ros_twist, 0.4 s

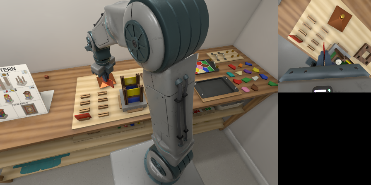R 485 161 218, 10 7 -99, 65 -76 1, 3. Camera -4 129 682, 59 -18 -78, -29 -96 0

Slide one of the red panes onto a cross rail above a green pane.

twist: {linear: {x: -0.027, y: -0.152, z: 0.068}, angular: {x: 0.01, y: -0.03, z: -0.68}}
gripper: {position: 0.000}
